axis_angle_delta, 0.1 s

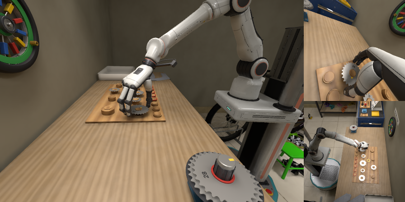R 681 239 40, 1 1 -100, 68 73 1, 106, tips 21 3 177, 34 130 178, 9 130 178, -14 57 94, -30 56 85. Base. Camera 611 808 319, 1 -92 -39, -100 -3 3

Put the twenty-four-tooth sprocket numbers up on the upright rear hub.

position: 0.0 0.0 0.0; gripper: 9.7; thumb: 0.0 0.3 0.0; index: 0.0 -0.5 0.0; middle: 0.0 -0.4 0.0; ring: 0.0 0.0 0.0; little: 0.0 0.0 0.0
